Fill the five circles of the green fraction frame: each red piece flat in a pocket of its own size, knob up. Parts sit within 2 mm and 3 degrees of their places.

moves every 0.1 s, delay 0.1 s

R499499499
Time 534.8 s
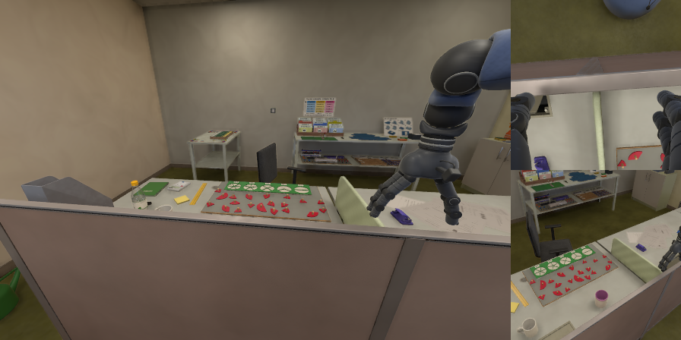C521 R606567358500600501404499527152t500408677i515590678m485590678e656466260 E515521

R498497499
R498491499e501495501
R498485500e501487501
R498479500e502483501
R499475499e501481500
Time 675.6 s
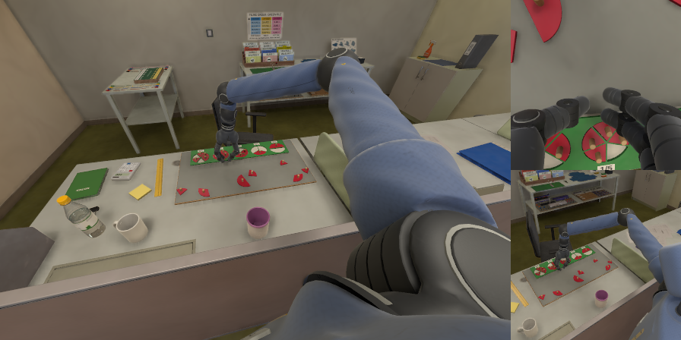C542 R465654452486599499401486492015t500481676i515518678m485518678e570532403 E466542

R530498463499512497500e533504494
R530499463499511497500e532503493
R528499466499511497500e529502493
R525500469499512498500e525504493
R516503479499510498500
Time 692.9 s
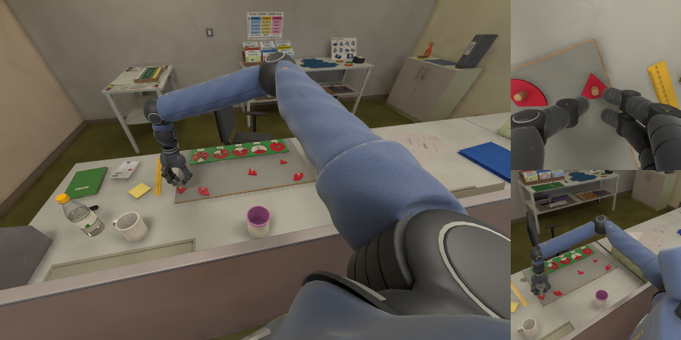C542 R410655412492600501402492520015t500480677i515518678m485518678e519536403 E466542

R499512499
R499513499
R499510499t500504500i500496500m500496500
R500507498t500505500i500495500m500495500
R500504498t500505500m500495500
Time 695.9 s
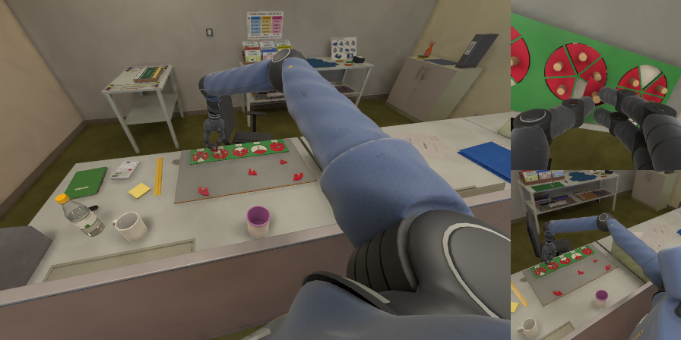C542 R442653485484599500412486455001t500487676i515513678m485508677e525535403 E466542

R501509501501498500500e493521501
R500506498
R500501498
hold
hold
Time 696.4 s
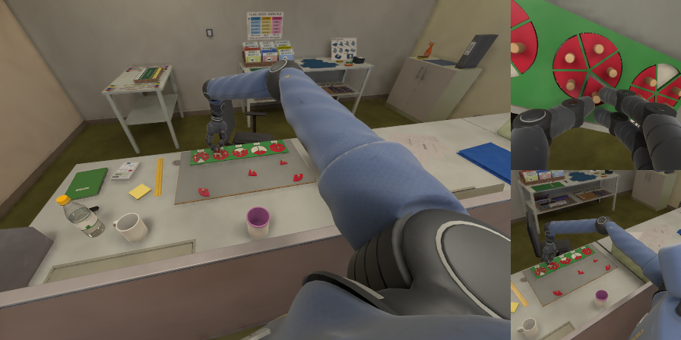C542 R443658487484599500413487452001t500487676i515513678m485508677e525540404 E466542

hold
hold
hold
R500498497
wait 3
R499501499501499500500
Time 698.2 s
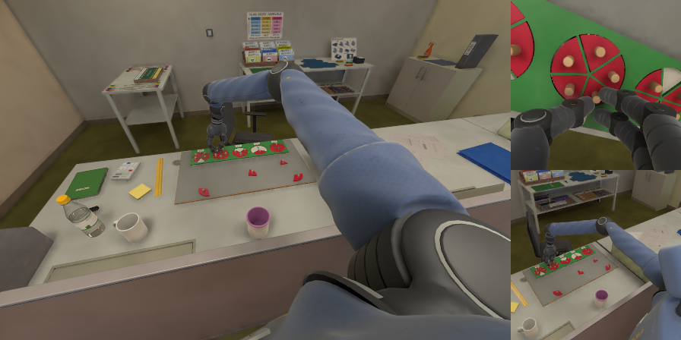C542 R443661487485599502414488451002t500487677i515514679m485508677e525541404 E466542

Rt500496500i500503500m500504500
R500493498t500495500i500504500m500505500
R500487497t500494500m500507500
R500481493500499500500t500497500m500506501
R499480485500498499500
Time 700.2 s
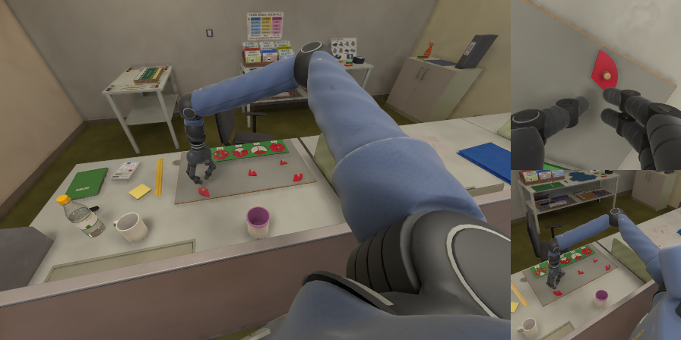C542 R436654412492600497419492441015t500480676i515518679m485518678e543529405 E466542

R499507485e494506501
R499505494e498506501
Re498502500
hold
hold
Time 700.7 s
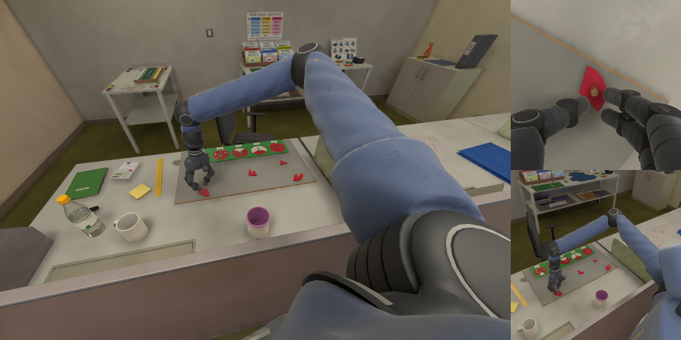C542 R436657409494600496420493441015t500480676i515518679m485518678e542530405 E466542

R500505499
R500512499499500500500
R500513499
R499510499t500504500i500495499m500496500
R499506498t500505500i500494499m500495500
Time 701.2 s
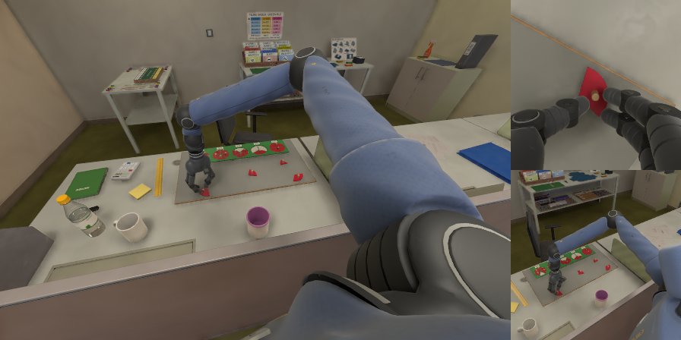C542 R436662409494600495420492441014t500481676i515518679m485517678e541534405 E466542

R500503498i500494500m500495500
Rt500505500i500495500m500495500
R500499499t500505500i500495500m500495500
Rt500499500i500500499m500495500
R499498499t500501499i500497499m500499499
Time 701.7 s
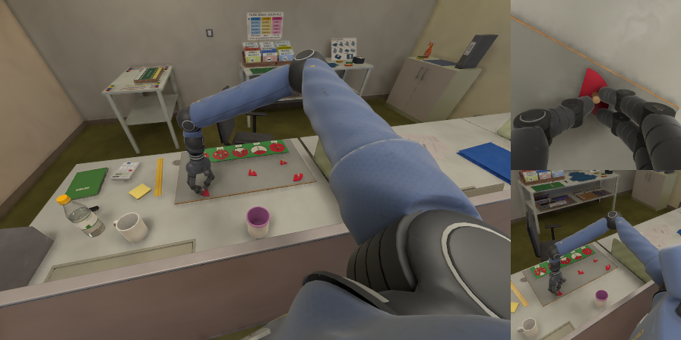C542 R436663409494600495420492441003t500486677i515513679m485510678e541534405 E466542

R499494499t500504498i500495498m500499499
R501487499
R504478504500504500500
R509474511499510501500
R518480522499513501500e524495500
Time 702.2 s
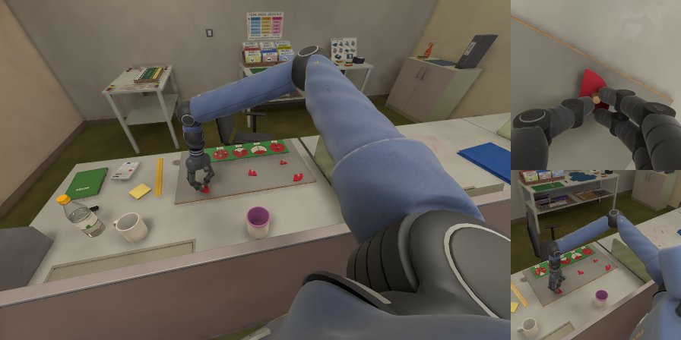C542 R438655411493600495416491447002t500487676i515512678m485509677e546531405 E466542

R525490532499515501500e527500500
R529497537499516501500e528503499
R530500538499516501500
R530498538499515501500
R531497540499516501500
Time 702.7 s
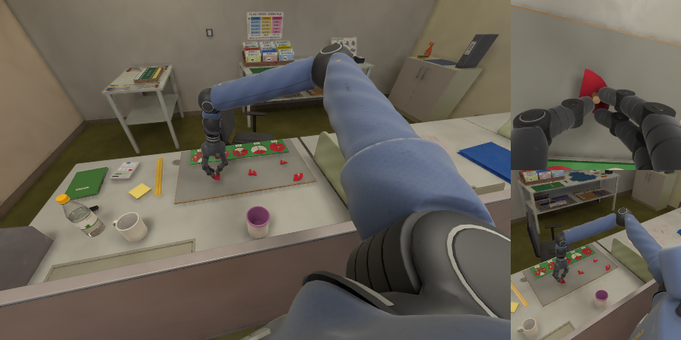C542 R453653432489599495404488474001t500487676i515512678m485509677e561532404 E466542

R531499539500516501500e524506498
R530499538500516501500e520505498
R530498538500515501500e519507498
R531498539500515502500e517509498
R530498539500516502500e515509498
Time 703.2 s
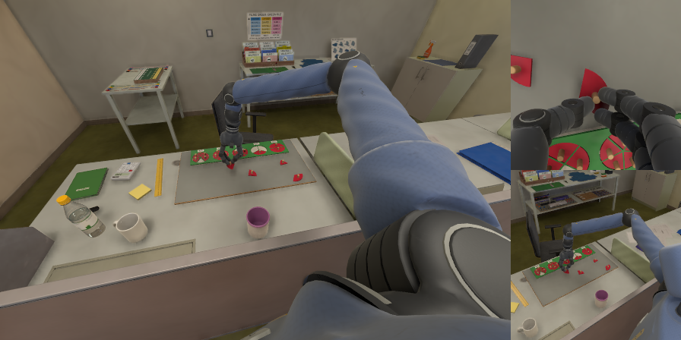C542 R471654455485599497401485504001t500487676i515512678m485509677e573536403 E466542

R530498539500516502500e513508498
R530498539501516502500e511507498
R530498538501516501500e508508499
R531498538501516501500e507508499
R530498538501515502500e505508499
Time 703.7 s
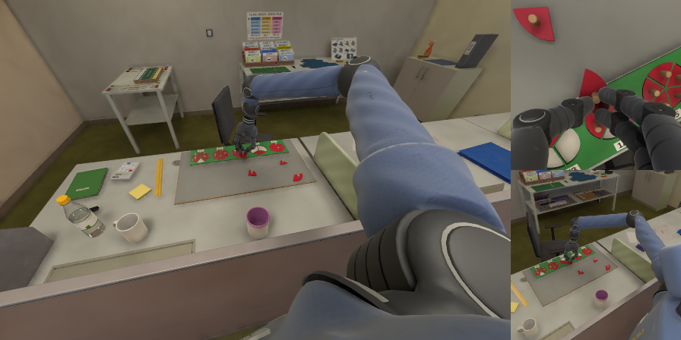C542 R488654477481598502408482534001t500487676i515512678m485509677e580538402 E466542

R530498538501515502500e502509500
R528498537501516502500e499509501
R522502528501515501500
R515506517501513501500
R507509508502508501500
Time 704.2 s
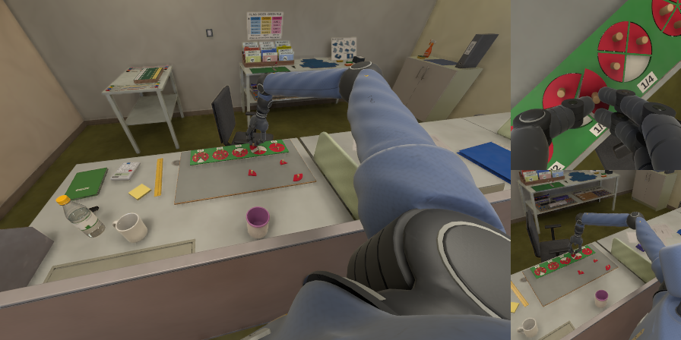C542 R502656495479597508422478559001t500487676i515512678m485509677e582542401 E466542

R502509502502503500500
R500505498
hold
hold
hold
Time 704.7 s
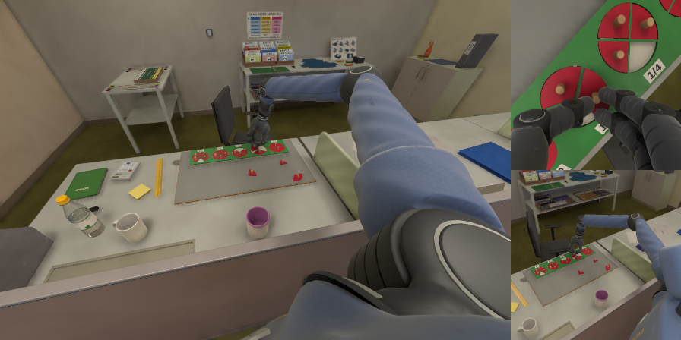C542 R502658495479597510423478560001t500487676i515512678m485509677e583544401 E466542

R499501499499501500500
R498504499
R498504499499500500500
R500502499
R503500498
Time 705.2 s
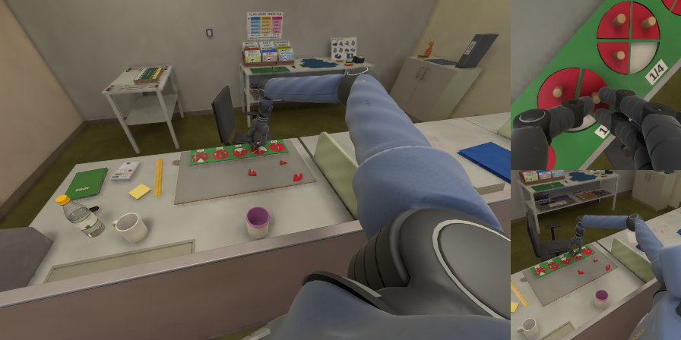C542 R501660495479597508423479561001t500487676i515512678m485509677e581545402 E466542

R504499497
hold
R500500499t500502500i500496499
R499501499t500501500i500499500
R498500499t500499500i500501500m500501500
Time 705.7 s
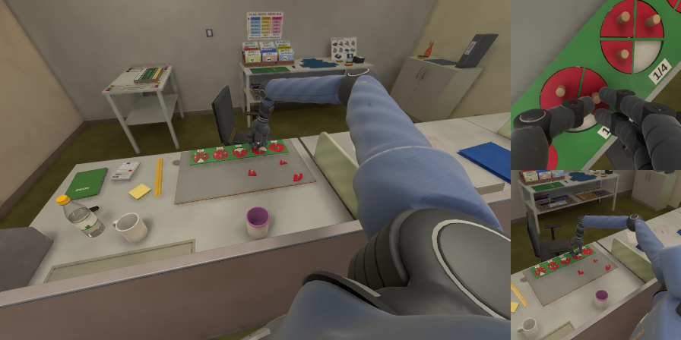C542 R502661495479597508423479561001t500487676i515513679m485509677e581546402 E466542

Rt500497500i500502499m500503500
Rt500496500i500503499m500504500
R500494499t500494500i500504499m500505500
R501487498t500493501i500504500m500506501
R505481494500501499500t500496501i500502500m500505501
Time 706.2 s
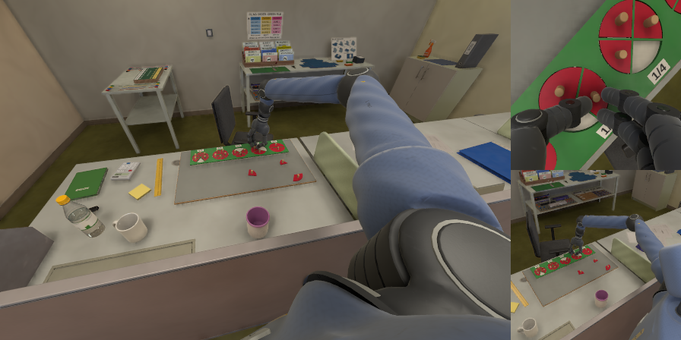C542 R502659495479597508423479561012t500481676i515517678m485514678e582545401 E466542

R512479489499501498500t500499500
R523485480499500497500m500502500e520491494
R534494473499501497500e531495490
R540498469499501496500e537498487
R542499467499500496500e538500485
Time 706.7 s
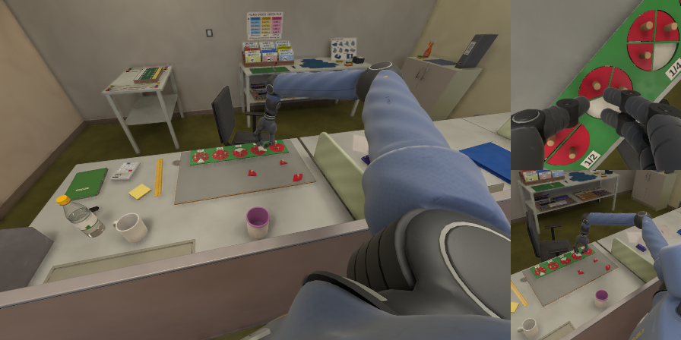C542 R517654484485599508424483562015t500480676i515518678m485518678e598540396 E466542

R542498466498501496500e537501484
R541499467498501496500e534502484
R539499469498501496500e531501484
R535500473498501496500
R523504482499500497500
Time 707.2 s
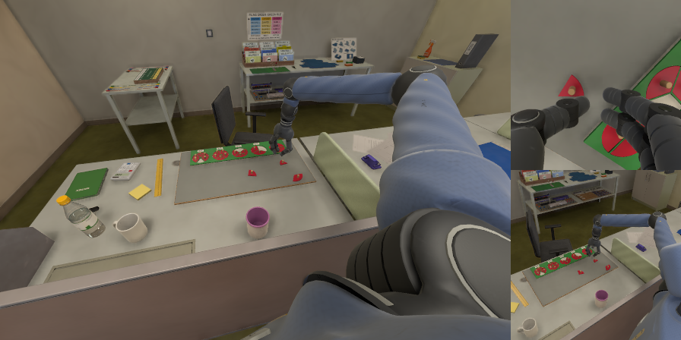C542 R539654468492599506424490564015t500480676i515518678m485518678e618540386 E466542

R511506490499500497500
R503504496
hold
hold
hold
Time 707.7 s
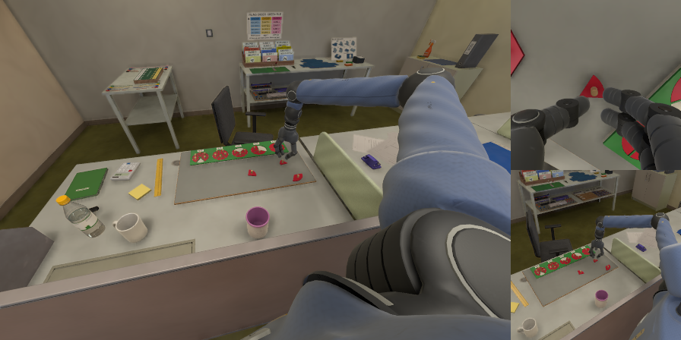C542 R542657465494600505424492564015t500480676i515518678m485518678e619541385 E466542

hold
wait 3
R499505499
R499512500
R500513499
R500510499t500504500i500495500m500496500
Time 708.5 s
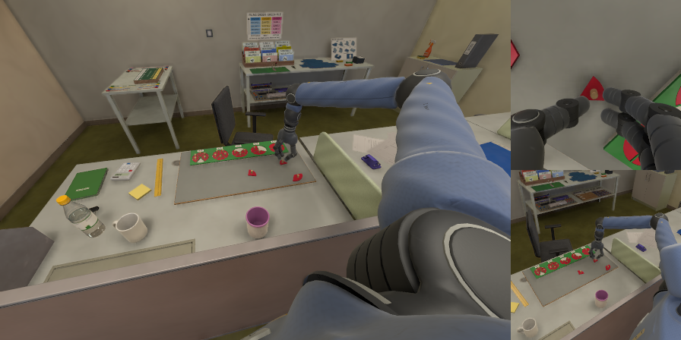C542 R542662465494600505424493564015t500481676i515518678m485518678e618543386 E466542

R500506498m500495500
R500502498t500504500i500495500m500495500
Rt500504500i500494500m500495500
R499499499t500504500i500495500m500495500
Rt500499500i500499500m500495500
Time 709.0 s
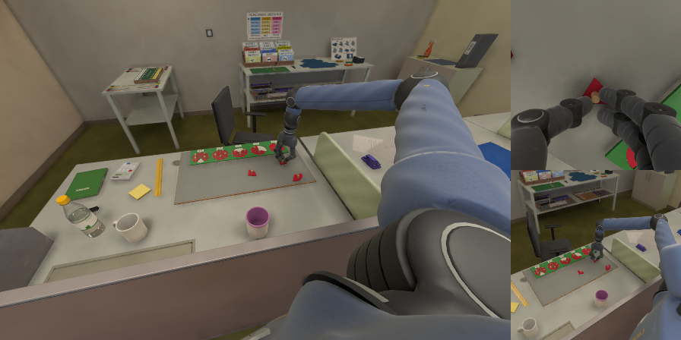C542 R542664466494600505424492564004t500485677i515512679m485511678e618544386 E466542

R500497499t500501500i500498499m500499500
R500493499t500504499i500495498m500499499
R499487498500499501500t500505498
R494478498500495501500t500505498m500498499e497491501
R488473499500490500500i500494498
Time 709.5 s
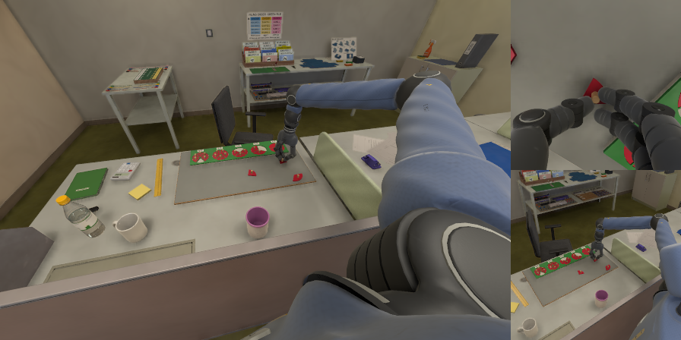C542 R541658465493600505422492561001t500487676i515512679m485508677e619541386 E466542

R475479499500485500500
R465490499500483501500
R459497500500482501500
R457499500500482501500
R456498499500483501500
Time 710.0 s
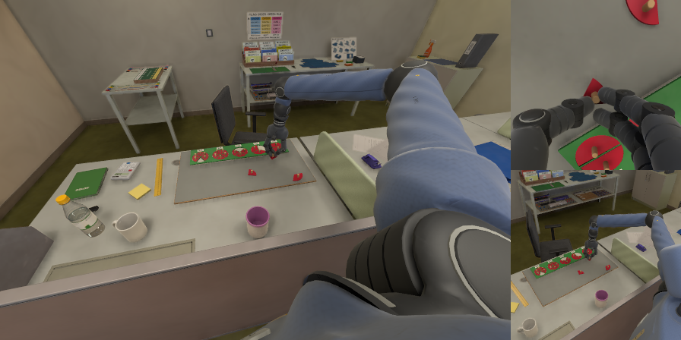C542 R522653466491600502406491534000t500487676i515512679m485507677e607538392 E466542

R456497499500483501500e465495515
R457498499500482501500
R456498499500482501500
R457498499499483501500
R457498500499483501500
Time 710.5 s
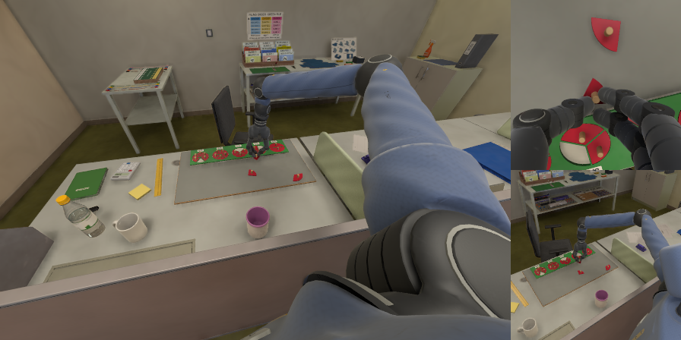C542 R498653466489599498401489500000t500487676i515512679m485507677e587536400 E466542

R456498499500482502500e457499511
R456498499500482502500e457496509
R456497500500483501500
R457498499500483501500
R456498499500482501500
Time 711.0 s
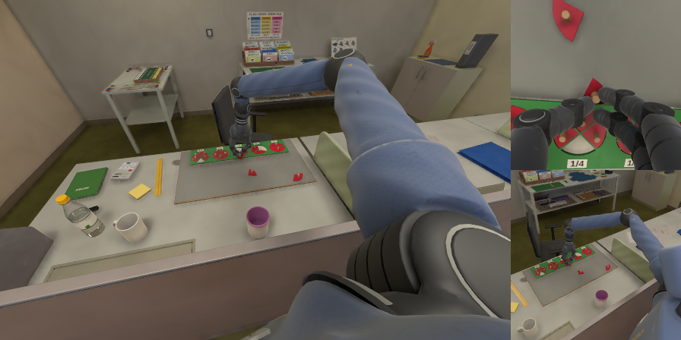C542 R474653466489599493406487467000t500487676i515512679m485507677e563533404 E466542

R457498500499482501500
R456498500499483500500
R456498499500483500500
R457498499500483501500e442502497
R457498499500482501500e437503494
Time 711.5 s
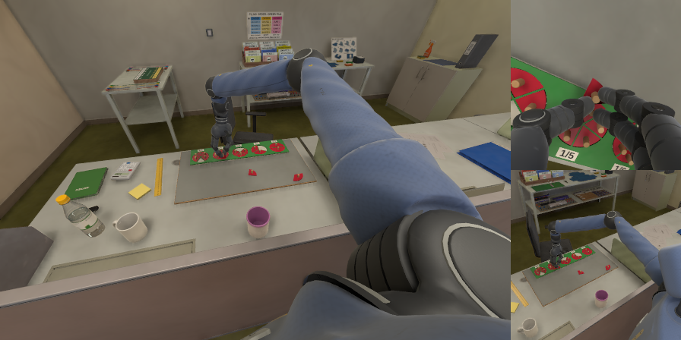C542 R450653466491599487423485438000t500487676i515512679m485507677e534533405 E466542

R456498499500482500500e432506490
R457499499500483500500e428510485
R457498499499483500500
R461498499500484500500
R468502499500484500500
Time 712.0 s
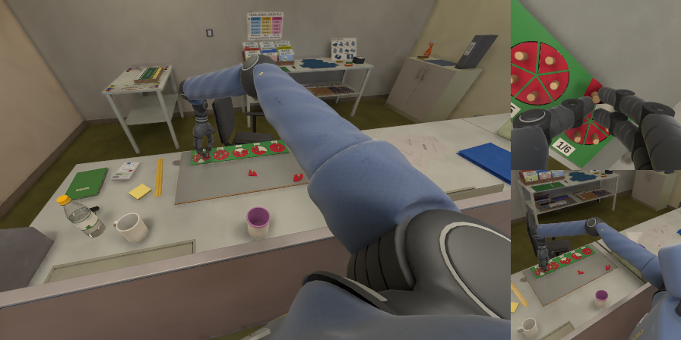C542 R425654467497598483451483414000t500487676i515512679m485507677e499537397 E466542

R478506499500485500500
R488509498500491500500
R496510498
R501507498
R502501498501500500500
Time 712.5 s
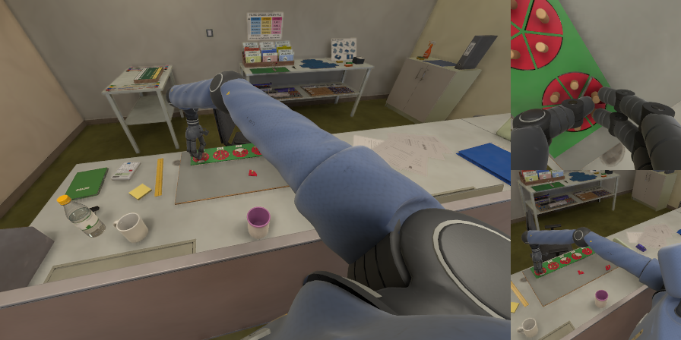C542 R420658467499598482461483410000t500487676i515512679m485507677e484544391 E466542

hold
hold
R500500496501501500500
hold
R501500497501501500500
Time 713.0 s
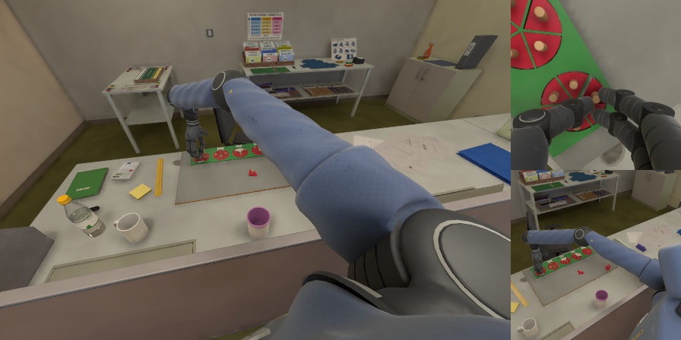C542 R420658467499599483461484409000t500487676i515512679m485506676e485543392 E466542

hold
R501500497
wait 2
R501501497
R501502497501499500500
R501504497
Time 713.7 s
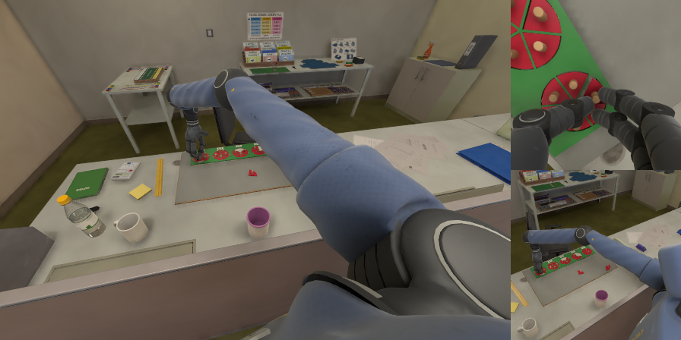C542 R419658467498599484461484409000t500487676i515512679m485506676e487543393 E466542

R502505497500500500500
R501507497
R501507498t500503499m500503502
R501507500
R501508502
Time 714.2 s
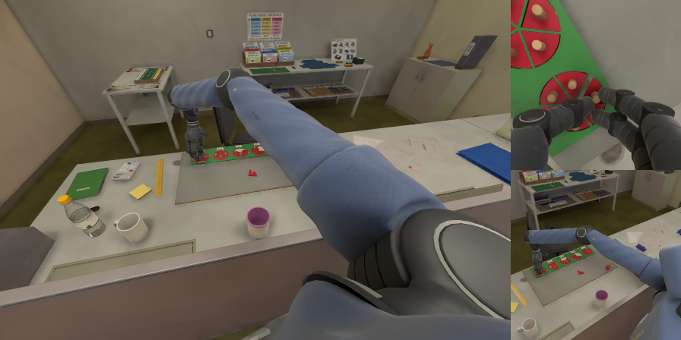C542 R419659468497599484461484409000t500487676i515512679m485506675e487544393 E466542

hold
R501509498t500503499i500496498m500500501
R502510497t500501500i500499500m500500501
Rt500499500i500501500m500501501
R503509497t500498500i500502500m500504502
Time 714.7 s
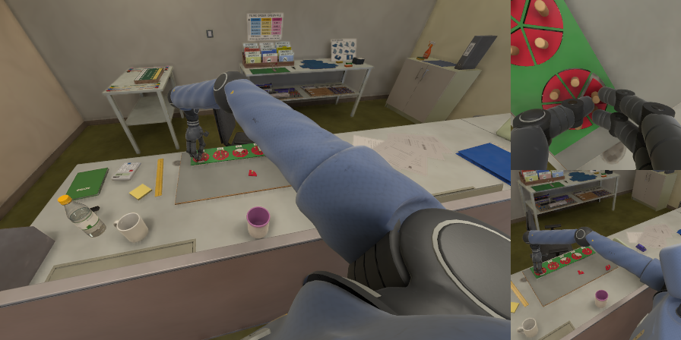C542 R419659469497599484462484409001t500486677i515513679m485506673e486545393 E466542

R503508497t500496500i500503500m500505503
R503503497t500496500i500504500m500507503
R504496496500501498500i500505499m500511505
R509488494500505498500t500498500i500503499m500514506
R516481492500509499500m500514506
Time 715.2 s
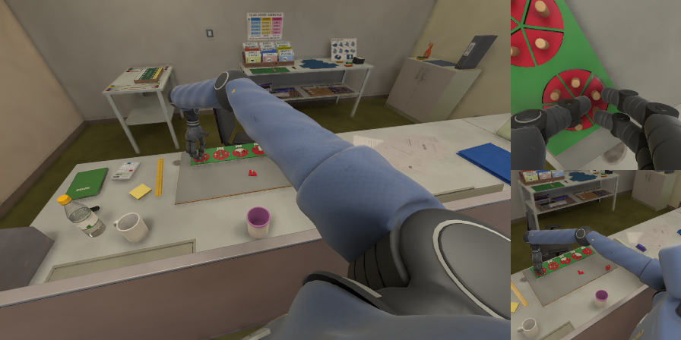C542 R420659468497599484460485410011t500481677i515517678m485512675e490541394 E466542

R525484490501512499500m500505502
R532493488501512499500m500499500e549486516
R537498486501513500500
R541498485501514500500
R545498485501515500500
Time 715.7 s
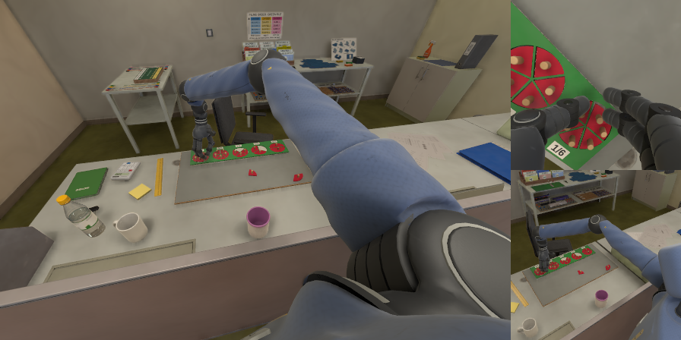C542 R436654462495599488440487421016t500481677i515518678m485519679e523532403 E466542

R547498484500515500500
R548498484500515500500
R548499484501516500500e558502501
R547499484501516499500e554501498
R547498483500515499500e552504496
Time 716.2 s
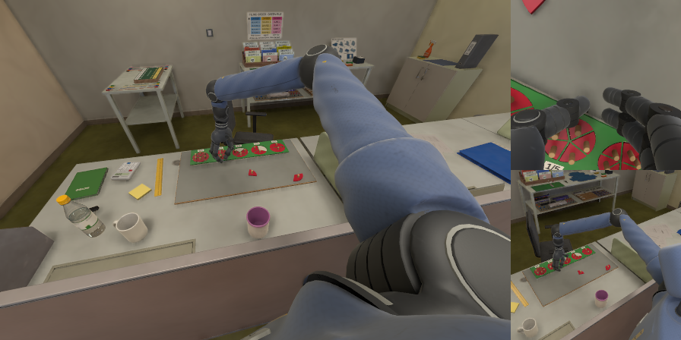C542 R462654454492599493419489442015t500481677i515518678m485519678e559531404 E466542

R547498484500515499500e551506494
R548499484501516499500e552504491
R546499484501516499500
R543499485500515499500
R534501488500514499500
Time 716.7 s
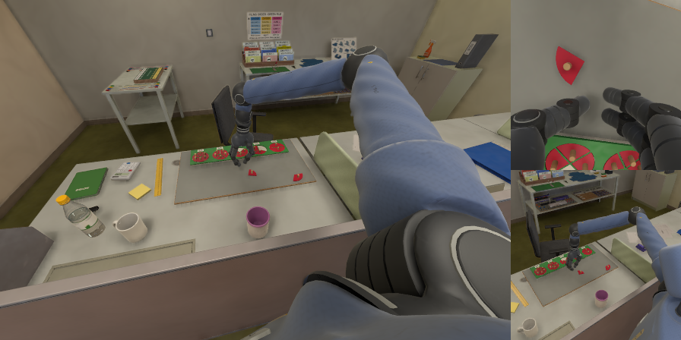C542 R487654446491600497405491469015t500481677i515518678m485519678e588532399 E466542

R521505492500511499500
R509507496500507499500
R502504498500503499500
hold
hold
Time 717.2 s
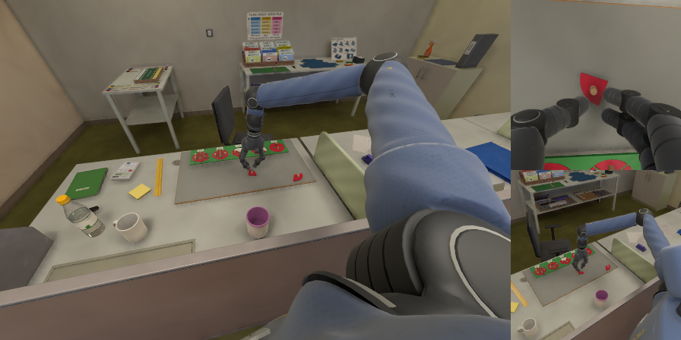C542 R496656444492600499402492484015t500481677i515518678m485519678e594535397 E466542

hold
hold
R496493500501497500500
R490489502501492500500
R477490505501487500500e477493507
R465494509502484500500e465492510
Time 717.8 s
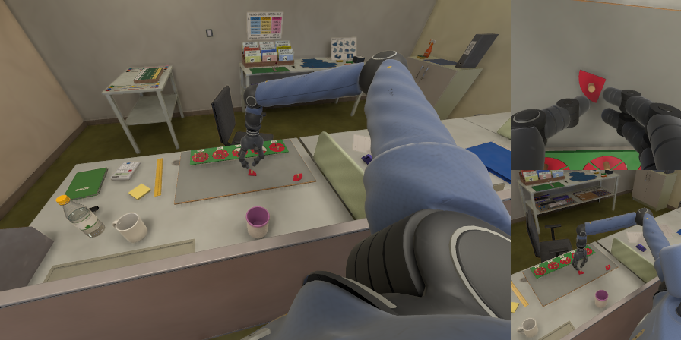C542 R492654445492600499403492475015t500481677i515518678m485519678e588532399 E466542

R457497512503484501500
R453498513502483501500
R452498514502483501500
R452498513503483501500e452498507
R453498513503483501500e452498505
